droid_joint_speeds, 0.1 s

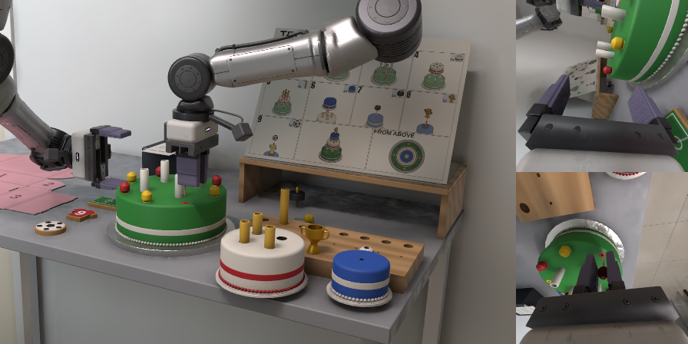R joints -44 12 -61 108 -33 -77 13, -90 0 136, 0 0 -100, -78 63 0, 17. L joints -2 21 -40 68 103 -96 -37, 149 96 110, -64 -77 0, 0 0 -100, 94. Torso joints 608. Base. Camera -1219 235 465, 92 -29 -26, -29 -96 4

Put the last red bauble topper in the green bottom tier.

[-0.01, 0.00, 0.02, -0.01, 0.01, 0.02, 0.03, 0.84, 0.00, 0.00, 0.00, 0.00, 0.00, 0.00, 0.00, 0.00, 0.000, 0.000, 0.000, 0.00]
